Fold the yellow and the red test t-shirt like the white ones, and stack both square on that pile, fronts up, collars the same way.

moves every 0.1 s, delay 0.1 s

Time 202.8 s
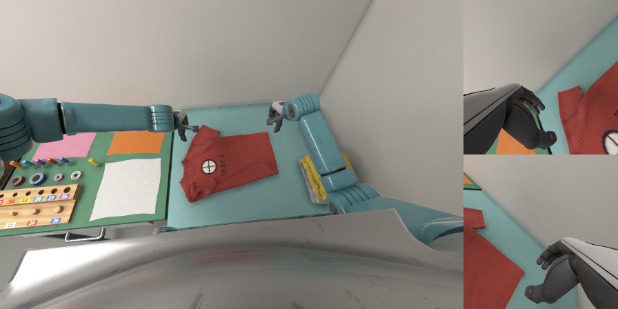C560 R544642365500600500490500600046t515516624i521577625m504578625e571606274 L456642355501600500509499400046t515484624i521423625m504422625e405559293 E494560

R500521500e500524500 L500521500e495535495
R500521500e500524500 L500522500e496535495
R500522500e500523500 L500522500500500500500e496535495
R500523500e500523500 L500523500e497535495
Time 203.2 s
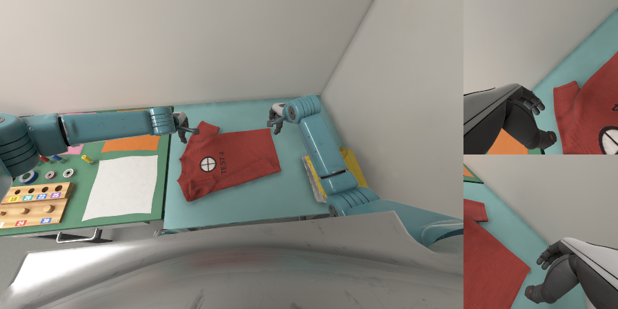C560 R544642363500600499490501600046t515516624i521577625m504578625e571607273 L456642353501600500509500400046t515484624i521423625m504422625e403565289 E494560

R500522500e500523500 L500522500e497534496
R500521500e500523500 L500521500e497534496
R500520500e500523501 L500520500e497533496
R500521500e500523501 L500521500e498534496
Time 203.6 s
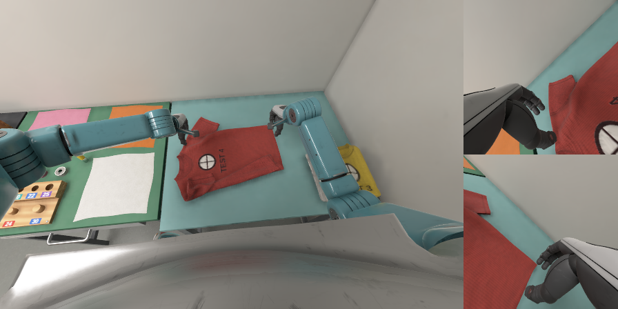C560 R544642361500600499490501600046t515516624i521577625m504578625e571608271 L456642351501600499510499400046t515484624i521423625m504422625e402570285 E494560

R500521500e500523500 L500522500e499536495
R500520500e500523500 L500521500e499536494
R500519500e500523501 L500519500e499537494
R500516500e501523502 L500516500e499536494
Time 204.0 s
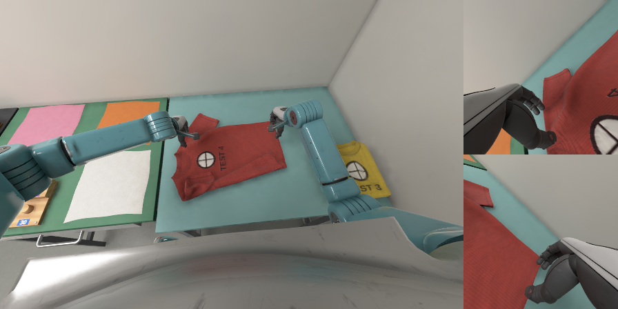C560 R545642359500600499490501600046t515516624i521577625m504578625e572608268 L456642349501600499510499400046t515484624i521423625m504422625e402576281 E494560

R500510501e501519502 L500511500e500532493
R500504501501500500500 Le502522493
R500500500 L500500500
hold
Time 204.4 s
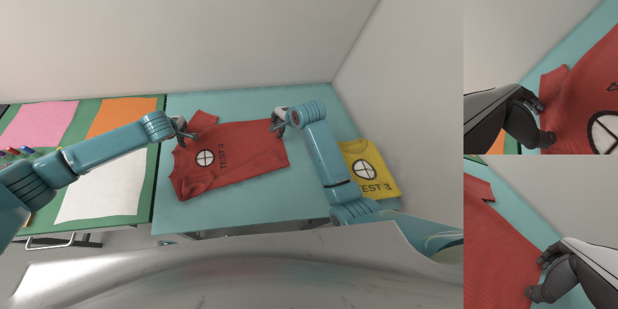C560 R545640357500600500490500600046t515516624i521577625m504578625e572608267 L456640347500600499510499400046t515484624i521423625m504422625e402582276 E494560

hold
hold
hold
R501505500 L502505499
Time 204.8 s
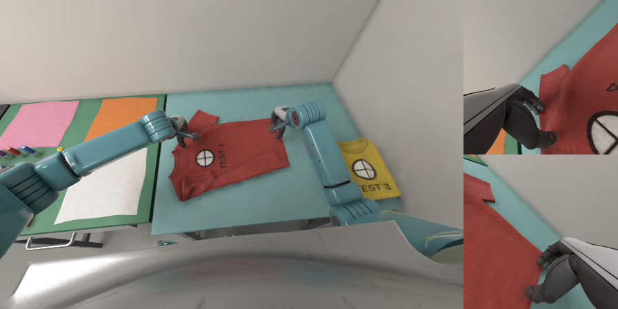C560 R545640357500600500490500600046t515516624i521577625m504578625e572609267 L456640347501600500510500400046t515484624i521423625m504422625e402582276 E494560

R501509500e505499500 L504509498501500501500
R501508500499500500500e505499501
Re503499501 L502502500500500500500
hold
